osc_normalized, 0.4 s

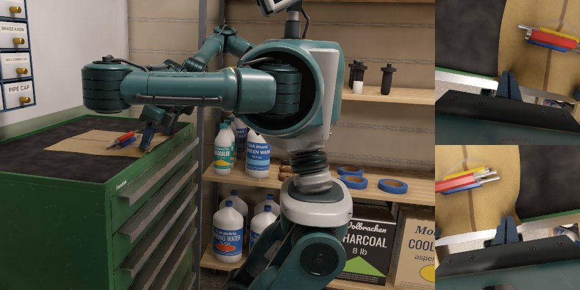R 388 -143 994, 38 0 -93, -1 -100 0, 2. L 398 29 993, 38 -1 -92, -3 -100 0, 2. Base. Camera 25 948 1265, 18 -95 -26, -98 -19 3

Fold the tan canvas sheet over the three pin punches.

[-0.034, -0.006, 0.154, 0.007, 0.122, 0.007, 1.00, -0.026, -0.006, 0.148, 0.006, 0.146, 0.008, 0.92, 0.000, 0.000, 0.000]
